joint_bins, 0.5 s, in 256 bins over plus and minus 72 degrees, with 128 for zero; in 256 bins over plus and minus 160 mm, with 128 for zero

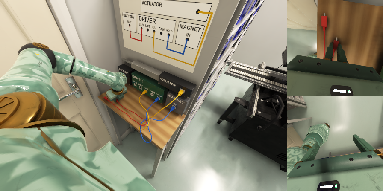R joints 26 145 -35 141 143 -62 28, 223 -412 260, 0 0 -100, 0 -100 0, 110. L joints 97 77 -128 106 81 -79 147, 367 512 17, 4 36 -93, 99 -13 -1, 14. Torso joints 390. Base. Head 41 45. Camera 110 53 550, 53 46 -71, 66 -75 0

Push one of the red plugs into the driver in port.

128 128 128 128 128 128 128 255 135 138 132 138 128 121 110 0 128 128 128 128 128 128
